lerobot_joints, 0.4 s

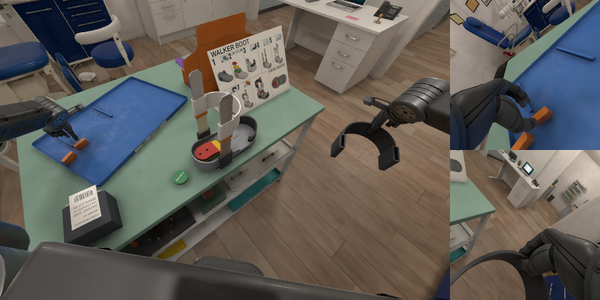R joints 98 66 -107 98 55 -67 78, 570 -397 186, 0 0 -100, 82 -57 0, 0, tips 14 33 104, 21 43 106, 5 44 105, -8 36 47, -19 35 42. L joints 89 70 -123 62 64 -47 83, 491 661 72, 0 0 -100, -35 -94 0, 28, tips 12 -19 105, 20 -60 106, 5 -60 105, -8 -34 55, -18 -33 50. Torso joints 784. Base. Head 8 54. Camera 126 11 605, 58 8 -81, 14 -99 0
{"right_j1.pos": 97.7, "right_j2.pos": 65.8, "right_j3.pos": -107.2, "right_j4.pos": 98.2, "right_j5.pos": 54.9, "right_j6.pos": -67.4, "right_j7.pos": 77.5, "right_grip.pos": 0, "right_thumb_x.pos": 13.8, "right_thumb_y.pos": 32.9, "right_thumb_z.pos": 104.4, "right_index_x.pos": 20.9, "right_index_y.pos": 42.6, "right_index_z.pos": 105.5, "right_middle_x.pos": 5.1, "right_middle_y.pos": 43.6, "right_middle_z.pos": 105.1, "right_ring_x.pos": -8.3, "right_ring_y.pos": 36.3, "right_ring_z.pos": 46.7, "right_little_x.pos": -18.6, "right_little_y.pos": 35.4, "right_little_z.pos": 42.4, "left_j1.pos": 88.8, "left_j2.pos": 69.9, "left_j3.pos": -122.7, "left_j4.pos": 61.6, "left_j5.pos": 63.9, "left_j6.pos": -46.9, "left_j7.pos": 83.5, "left_grip.pos": 35, "left_thumb_x.pos": 12.3, "left_thumb_y.pos": -19.0, "left_thumb_z.pos": 104.8, "left_index_x.pos": 20.0, "left_index_y.pos": -59.5, "left_index_z.pos": 105.8, "left_middle_x.pos": 5.1, "left_middle_y.pos": -59.8, "left_middle_z.pos": 105.5, "left_ring_x.pos": -8.3, "left_ring_y.pos": -34.1, "left_ring_z.pos": 55.0, "left_little_x.pos": -18.1, "left_little_y.pos": -32.8, "left_little_z.pos": 49.9, "t1.pos": 784.4, "forward.pos": 0.0, "left.pos": 0.0, "turn_left.pos": 0.0, "pan.pos": 7.9, "tilt.pos": 54.0}

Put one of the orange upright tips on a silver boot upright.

{"right_j1.pos": 97.7, "right_j2.pos": 65.8, "right_j3.pos": -107.2, "right_j4.pos": 98.1, "right_j5.pos": 55.1, "right_j6.pos": -67.4, "right_j7.pos": 77.4, "right_grip.pos": 1, "right_thumb_x.pos": 21.2, "right_thumb_y.pos": 67.1, "right_thumb_z.pos": 83.2, "right_index_x.pos": 13.3, "right_index_y.pos": 22.3, "right_index_z.pos": 94.4, "right_middle_x.pos": 4.1, "right_middle_y.pos": 31.6, "right_middle_z.pos": 98.2, "right_ring_x.pos": -8.4, "right_ring_y.pos": 36.0, "right_ring_z.pos": 46.6, "right_little_x.pos": -18.4, "right_little_y.pos": 35.4, "right_little_z.pos": 42.3, "left_j1.pos": 82.4, "left_j2.pos": 66.3, "left_j3.pos": -122.8, "left_j4.pos": 56.5, "left_j5.pos": 64.4, "left_j6.pos": -42.1, "left_j7.pos": 86.9, "left_grip.pos": 34, "left_thumb_x.pos": 12.5, "left_thumb_y.pos": -18.8, "left_thumb_z.pos": 104.8, "left_index_x.pos": 20.0, "left_index_y.pos": -59.6, "left_index_z.pos": 105.7, "left_middle_x.pos": 4.8, "left_middle_y.pos": -59.7, "left_middle_z.pos": 105.4, "left_ring_x.pos": -8.3, "left_ring_y.pos": -34.1, "left_ring_z.pos": 55.1, "left_little_x.pos": -18.0, "left_little_y.pos": -32.8, "left_little_z.pos": 49.9, "t1.pos": 784.4, "forward.pos": 0.1, "left.pos": -0.1, "turn_left.pos": 0.0, "pan.pos": 8.0, "tilt.pos": 54.0}
